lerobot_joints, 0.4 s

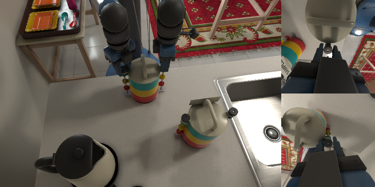R joints -13 49 58 0 -107 -20, 678 -76 183, 0 0 -100, 55 -84 0, 32. L joints -13 50 57 0 -107 -84, 679 80 183, 0 0 -100, -99 11 0, 32. Torso joints 802. Base. Camera 1115 -52 724, -51 4 -86, 13 99 -3
{"right_j1.pos": -13.1, "right_j2.pos": 49.4, "right_j3.pos": 57.7, "right_j4.pos": 0.0, "right_j5.pos": -107.0, "right_j6.pos": -20.2, "right_grip.pos": 34, "left_j1.pos": -12.8, "left_j2.pos": 49.6, "left_j3.pos": 57.4, "left_j4.pos": 0.0, "left_j5.pos": -107.0, "left_j6.pos": -83.7, "left_grip.pos": 34, "t1.pos": 802.2, "forward.pos": 0.0, "left.pos": 0.0, "turn_left.pos": 0.0}

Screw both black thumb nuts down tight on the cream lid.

{"right_j1.pos": -13.1, "right_j2.pos": 49.6, "right_j3.pos": 57.2, "right_j4.pos": 0.1, "right_j5.pos": -106.9, "right_j6.pos": -73.2, "right_grip.pos": 34, "left_j1.pos": -12.8, "left_j2.pos": 49.5, "left_j3.pos": 57.6, "left_j4.pos": 0.0, "left_j5.pos": -107.1, "left_j6.pos": -30.7, "left_grip.pos": 34, "t1.pos": 802.2, "forward.pos": 0.2, "left.pos": -0.1, "turn_left.pos": 0.0}
